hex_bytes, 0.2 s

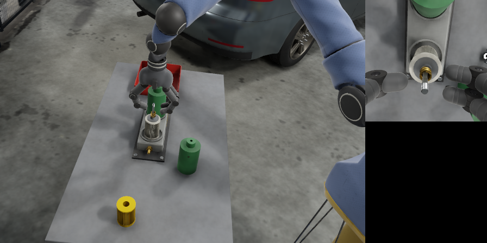R -24 756 934, -1 100 0, 100 1 -4, 44, tips 0 -34 159, 15 33 160, -15 33 160. Base. Camera 928, 7 65 76, 99 -10 0

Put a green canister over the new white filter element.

80080A6628008008008028007478B6800899893800895893800800800
